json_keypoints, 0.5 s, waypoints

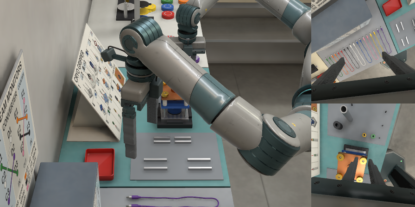R 547 -130 935, 0 0 -100, -93 -38 0, 34. L 452 560 1211, 0 0 -100, 0 -100 0, 128. Base. Camera 105 1450 1979, 27 -77 -58, -94 -34 1
{"right": {"points": [547.1, -130.2, 1055.0, 571.8, -120.1, 934.9, 521.6, -140.7, 935.2]}, "left": {"points": [452.1, 560.3, 1331.4, 452.0, 486.2, 1211.5, 451.8, 634.2, 1211.4]}, "base": [0.0, 0.0, 0.000]}

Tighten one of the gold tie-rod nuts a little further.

{"right": {"points": [570.5, -121.0, 1074.0, 589.9, -103.5, 953.8, 549.8, -139.9, 954.3]}, "left": {"points": [451.7, 560.2, 1331.6, 451.7, 486.2, 1211.6, 451.5, 634.2, 1211.6]}, "base": [0.1, 0.0, 0.000]}
